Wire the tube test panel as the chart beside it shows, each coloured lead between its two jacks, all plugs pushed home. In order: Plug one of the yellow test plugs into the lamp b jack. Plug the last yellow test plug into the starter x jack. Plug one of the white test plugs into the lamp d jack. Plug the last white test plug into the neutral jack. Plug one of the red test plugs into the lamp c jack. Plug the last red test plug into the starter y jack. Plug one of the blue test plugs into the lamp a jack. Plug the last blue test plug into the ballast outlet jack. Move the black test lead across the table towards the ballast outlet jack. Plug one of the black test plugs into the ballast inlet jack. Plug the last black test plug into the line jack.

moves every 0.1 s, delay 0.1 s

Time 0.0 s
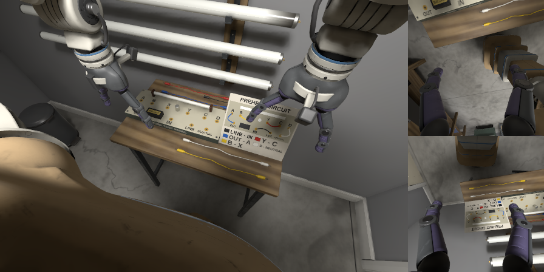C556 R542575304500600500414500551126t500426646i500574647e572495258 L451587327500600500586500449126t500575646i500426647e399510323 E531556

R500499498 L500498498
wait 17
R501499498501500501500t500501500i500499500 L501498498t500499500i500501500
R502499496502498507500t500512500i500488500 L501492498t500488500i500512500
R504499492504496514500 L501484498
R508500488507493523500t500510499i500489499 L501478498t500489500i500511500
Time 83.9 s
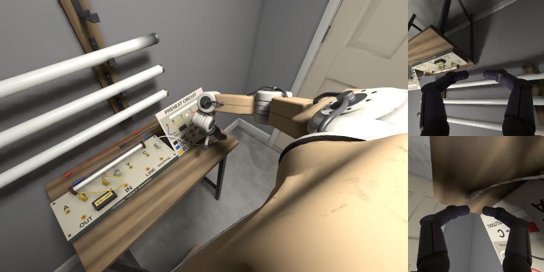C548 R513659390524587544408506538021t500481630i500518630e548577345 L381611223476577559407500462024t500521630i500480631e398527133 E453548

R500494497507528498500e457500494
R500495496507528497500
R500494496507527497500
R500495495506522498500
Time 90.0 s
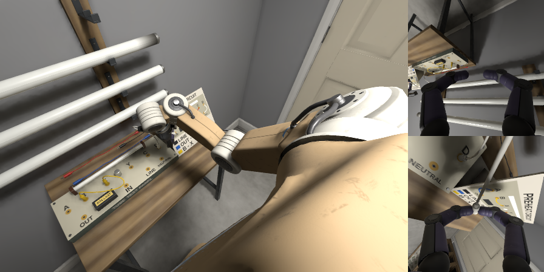C548 R468632371505584553500447585006t500488630i500511630e521595321 L381611223476577560407500462024t500521630i500480631e398527133 E453548

R480500487503521532500
R485506489502520532500
R487510490501519532500
R491515490500517530500
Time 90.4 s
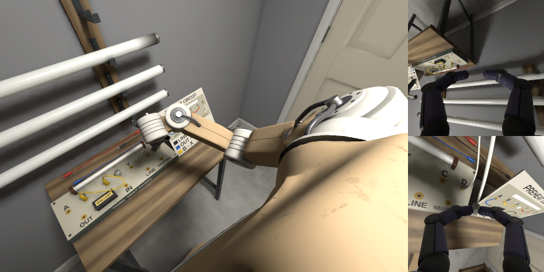C548 R459633366485580559547454575006t500488630i500511630e529596324 L381611223476577560407500462024t500521630i500480631e398527133 E453548

R494517491500514527500e526483527
R497519493499512524500e521483523
R499518494499510521500e512486517
R499518495499508519500e504487512
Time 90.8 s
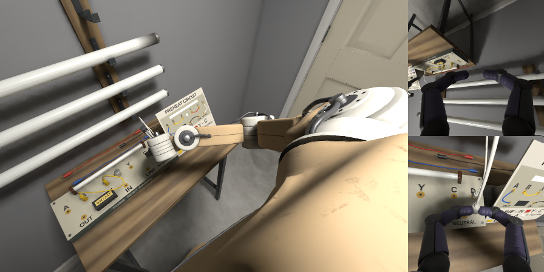C548 R455640362470572563574476562006t500488630i500511630e539590335 L381611223476577560407500462024t500521630i500480631e398527133 E453548

R500519496499507517500e499492507
R500517497500507516500e496497502
R501515497500506514500e495503497
R501507498500503508500
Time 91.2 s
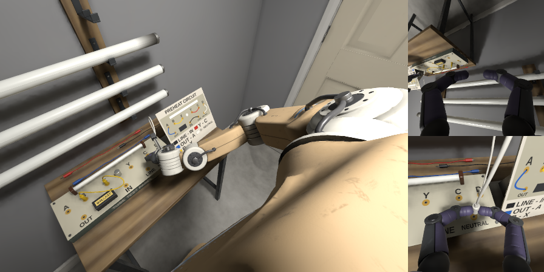C548 R454648361461564566584496554006t500488630i500511630e539587338 L381611223476577560407500462024t500521630i500480631e398527133 E453548

Rt500514490i500478485
Rt500511493i500483490
R501499500t500507496i500489494
hold
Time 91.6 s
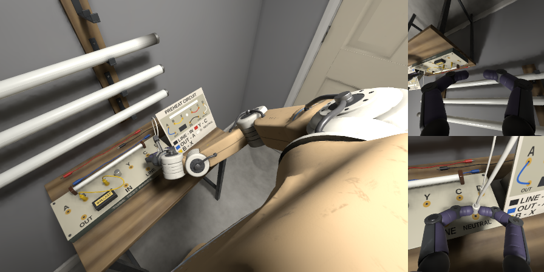C548 R454649360459562567585500553006t500488630i500511630e538588337 L381611223476577560407500462024t500521630i500480631e398527133 E453548

Rt500507495
R502501499
R502504499501499500500
R503507500502499500500e498505495
